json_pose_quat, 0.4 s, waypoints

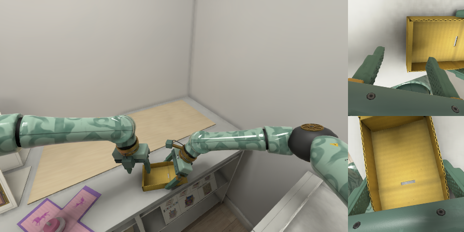R 504 -47 17, 1 61 -79, 100 -2 0, 98. L 505 59 73, 0 -10 -99, -24 -97 10, 64. Base. Camera 179 -17 529, 81 -15 -56, -18 -98 0
{"right": {"position": [0.504, -0.047, 0.017], "rotation": [0.225, -0.675, -0.663, -0.231], "gripper": 0.098}, "left": {"position": [0.505, 0.059, 0.073], "rotation": [0.051, 0.992, -0.118, 0.005], "gripper": 0.064}, "base": [0.000, 0.000, 0.000]}

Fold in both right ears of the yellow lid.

{"right": {"rotation": [0.227, -0.676, -0.662, -0.232], "gripper": 0.093}, "left": {"position": [0.505, 0.057, 0.068], "rotation": [0.194, 0.837, -0.498, 0.115], "gripper": 0.110}}
